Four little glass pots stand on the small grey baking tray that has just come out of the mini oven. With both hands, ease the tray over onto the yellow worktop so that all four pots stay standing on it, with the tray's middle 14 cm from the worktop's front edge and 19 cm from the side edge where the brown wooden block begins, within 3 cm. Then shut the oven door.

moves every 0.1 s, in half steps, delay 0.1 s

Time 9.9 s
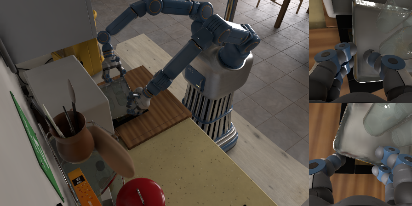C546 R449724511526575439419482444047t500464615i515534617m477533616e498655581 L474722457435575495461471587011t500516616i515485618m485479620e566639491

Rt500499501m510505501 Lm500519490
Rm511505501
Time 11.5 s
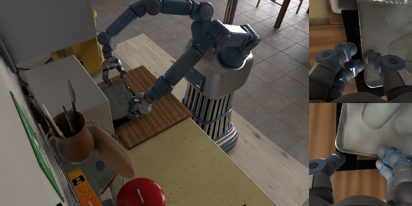C546 R447727515520574436413484454051t500463616i516536617m495538618e497652585 L476727452434575496461470587002t500516616i515485618m483497611e567643486

R478490503492512526500m492498500 L472498486500502500500m501491505
R475488500492512528500m489498500 L467496483m501488506
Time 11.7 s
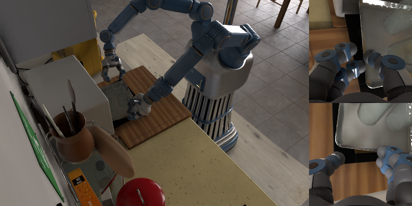C546 R445726516510573433413474459051t500462616i517536617m496537617e498648588 L473726450434575497461470587002t500516616i515485618m483498611e565646487

R475486500491512530500t500501500 L465496484m501489506
R477486501491512530500m494499500 L466494486
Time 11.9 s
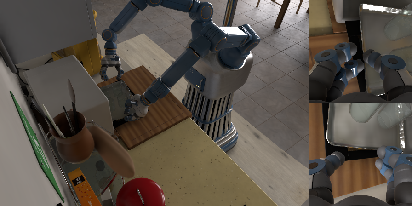C546 R442725516499572431414463463051t500462616i516536617m489536617e499645590 L469725448434575497462470587005t500516616i515485618m484491615e561649488

R481488500494512527500 L470496487500502500500m501496502
R485492501496510520500 L475498487
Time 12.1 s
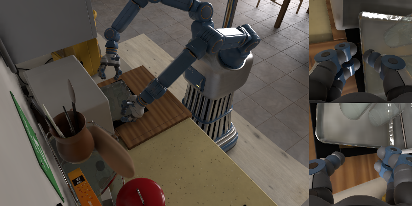C546 R440723516488569429418453469050t500463616i515536617m486536617e499643593 L466725447434575497462470588007t500516616i515485618m484487617e559653489

R491494499498506513500 L485500492
hold
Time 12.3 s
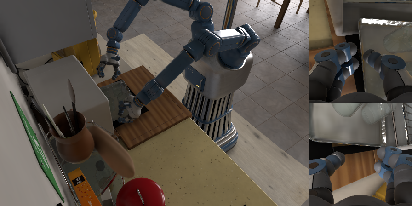C546 R439722516482567428420448471050t500463616i515536617m485536617e499642595 L464725446434575498463470588008t500516616i515485618m485486617e558655489

hold
hold
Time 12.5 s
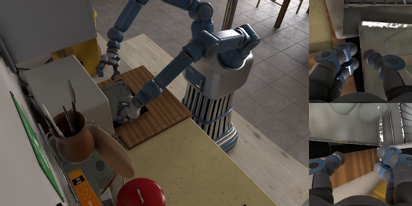C546 R438722516479567429421446472050t500463616i515536617m485536617e499642595 L463725446434575498463470588008t500516616i515485618m485486617e557656489

hold
R501502502
R497504499500498500500 L503502501
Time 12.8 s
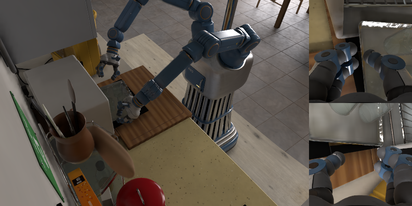C546 R438722516480567428421446472050t500463616i515536617m485536617e499642595 L463725446434575498463470588008t500516616i515485618m485486617e558656489

R490510489500492500500 L507508502500496500500
R487516479500488500500 L508514504
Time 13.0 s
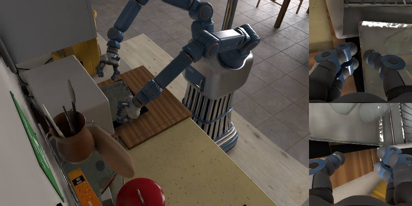C546 R438722516481567428421446471050t500463616i515536617m485536617e498644594 L463725446434575497462470588008t500516616i515485618m485486617e558655489

R493514479 L499514511500498500500
R503510482 L494510513
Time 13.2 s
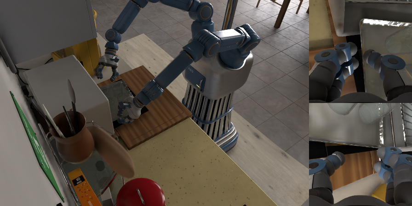C546 R436724513484567428422446468050t500463616i515536617m485536617e497647591 L464726446434575497461470587008t500516616i515485618m485486617e558655489

R509506482 L493506517
R511504484 L495504516
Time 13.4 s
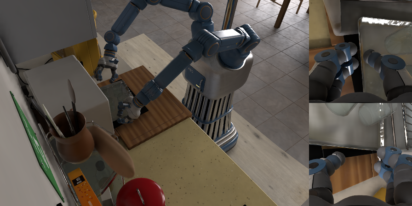C546 R436725511484567427422446468049t500464616i515536617m485536617e497647590 L463727448434575496461470587008t500516616i515485618m485486617e557655490

R508504487t500499500 L496504512
R507504489499500498500 L497504509
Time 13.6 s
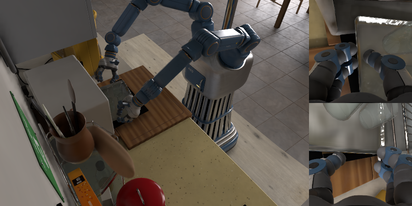C546 R437725510484567428422446467048t500464616i515536617m485536617e497647590 L463727449434575496461470587009t500516616i515485618m486484618e557655491

R513504494501498489500 L506504511
R521506499503498482500t500497501 L517502513m497504499
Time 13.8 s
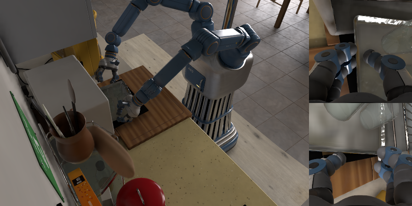C546 R438725510485568428422447467048t500465615i515536617m485536617e498647589 L463727449434575496461470587010t500516616i515485618m487482618e557654491

R527508504505498475500 L526502517
R532508508506498468500 L534502520m496506498
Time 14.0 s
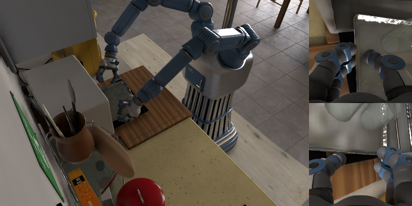C546 R439725510489569429419452466048t500465615i515536617m485536617e498647588 L464727450434575496461470587010t500516616i515485618m488482619e558652490

R537512511509498463500t500496501 L537502522m496507497
R537514509509498463500 L537502522m495507497
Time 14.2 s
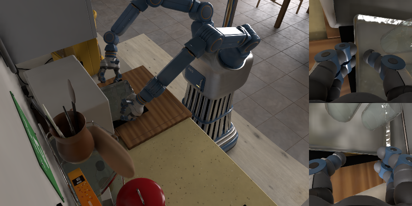C546 R442726511497572430415462464049t500464616i515536617m485536617e498648586 L468727452434575496461471587010t500516616i515485618m488482619e561648489

R532512508507500470500 L532502519m495508496
R525512505505496477500 L522504516m494508496
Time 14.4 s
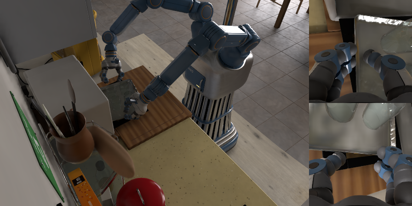C546 R446727513510574434410478462049t500464616i515536617m485536617e498649584 L472727454434575496461471587010t500516616i515485618m487482619e565643488

R515512495505486482500t500496501 Lm494508496
R508514491504480486500 L502506508m495508496
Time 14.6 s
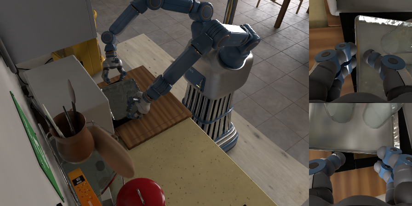C546 R448727513517575436410485459050t500463616i515536617m485536617e498653583 L475727454434575495461471587009t500516616i515485618m486483618e566643487

R506512492501486491500 Lm495508496
Lm495508496
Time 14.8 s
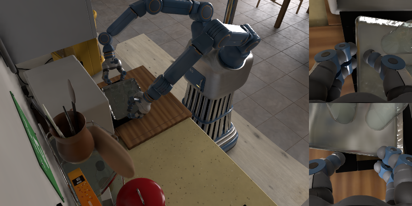C546 R448728513524575438412489453050t500463616i515536617m485536617e497656582 L475727454434575495461471587009t500516616i515485618m486484618e567642487

hold
hold
